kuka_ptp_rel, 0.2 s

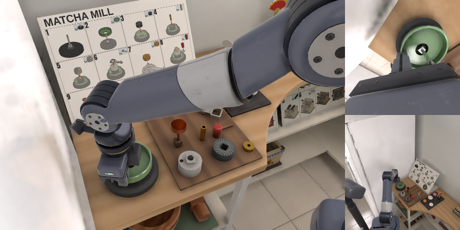R joints 8 51 67 0 62 -10, 600 -75 53, -1 0 -100, 3 -100 0, 4. Torso joints 516. Camera 453 244 596, 9 -70 -71, -99 -14 1

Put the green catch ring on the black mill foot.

PTP_REL {A1 0.04, A2 0.12, A3 0.01, A4 0.00, A5 -0.13, A6 -0.04}
GRIP(0.4)
